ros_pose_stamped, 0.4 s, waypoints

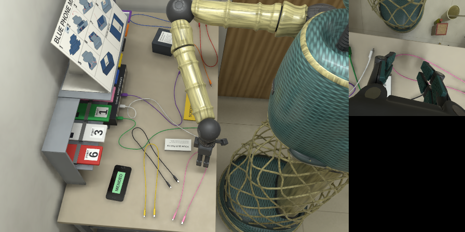R 407 165 61, 0 0 -100, 5 100 0, 65. Base. Camera 417 798 1396, 10 -52 -85, -98 -19 0
pose: {position: {x: 0.4072, y: 0.1651, z: 0.0608}, orientation: {x: 0.025, y: 1.000, z: 0.002, w: 0.000}}
gripper: {position: 0.0652}
base: {forward: 0.0000, left: 0.0000, turn_left: 0.000}

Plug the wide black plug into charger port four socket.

pose: {position: {x: 0.4919, y: 0.2182, z: 0.0749}, orientation: {x: 0.258, y: 0.966, z: 0.001, w: -0.001}}
base: {forward: 0.0000, left: 0.0000, turn_left: 0.001}
